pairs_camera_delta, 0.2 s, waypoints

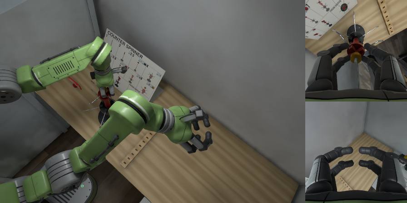R 148 86 569, 77 25 59, 3 90 -43, 11, tips 19 -14 130, 18 14 130, -18 14 131, -18 -14 131. L -198 -56 878, -8 43 90, 23 89 -40, 36, tips 18 26 147, 18 -25 146, -18 -21 146, -18 21 145. Base. Camera 1938, 8 -42 -90

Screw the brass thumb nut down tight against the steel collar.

R: position x=-1 y=+0 z=-1 rotation rx=+0.1 ry=+0.1 rz=+0.5 thumb thumb_x=+0 thumb_y=+0 thumb_z=+0 index index_x=+0 index_y=+0 index_z=+0 middle middle_x=+0 middle_y=+0 middle_z=-1 ring ring_x=+0 ring_y=+0 ring_z=-1 | L: position x=-2 y=-3 z=+0 rotation rx=+0.6 ry=-3.2 rz=-6.6 grip=+4 thumb thumb_x=+0 thumb_y=+2 thumb_z=+0 index index_x=+0 index_y=-3 index_z=+0 middle middle_x=+0 middle_y=-4 middle_z=-1 ring ring_x=+0 ring_y=+3 ring_z=-1 | base forward=-1 left=+0 turn_left=+0.0
